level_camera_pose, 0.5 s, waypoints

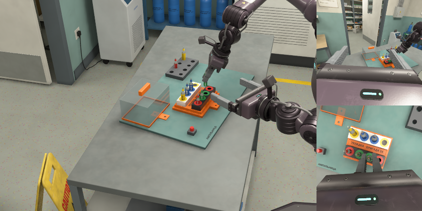R 146 957 1497, -42 91 5, 13 0 99, 14. L 172 712 1044, -63 7 77, 78 3 63, 110. Base. Camera 1087, -3 59 81, 100 5 0
R536739624458591505513500599014 L543678511437507577578503563110 B500500500

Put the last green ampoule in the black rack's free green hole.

R537745623458591505513501599012
